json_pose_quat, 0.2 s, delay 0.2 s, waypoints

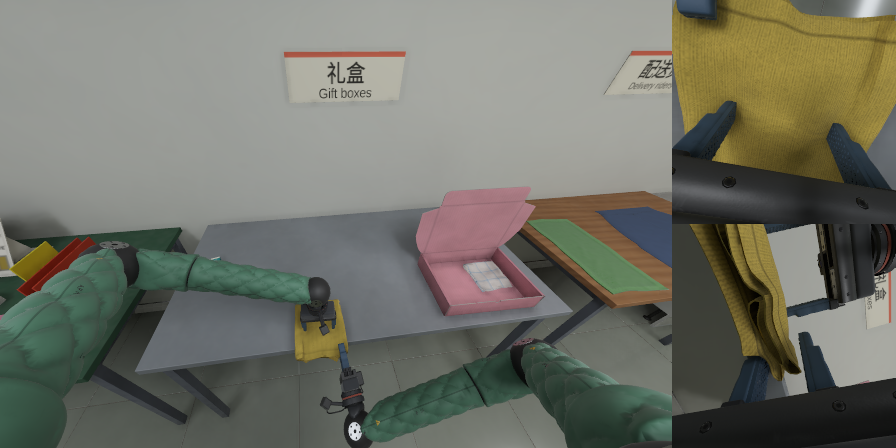R 478 -52 8, 97 15 18, -18 -1 98, 30. L 556 21 23, 0 0 -100, -1 100 0, 91. Base. Camera 148 -8 819, 78 -6 -62, -8 -100 0
{"right": {"position": [0.478, -0.052, 0.008], "rotation": [0.503, 0.415, 0.490, 0.579], "gripper": 0.030}, "left": {"position": [0.556, 0.021, 0.023], "rotation": [0.002, 0.004, -1.000, -0.001], "gripper": 0.091}, "base": [0.000, 0.000, 0.000]}

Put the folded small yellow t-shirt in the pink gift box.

{"right": {"position": [0.480, -0.053, 0.002], "rotation": [0.504, 0.413, 0.490, 0.579], "gripper": 0.022}, "left": {"position": [0.556, 0.021, 0.021], "rotation": [0.002, 0.003, -1.000, -0.004]}}
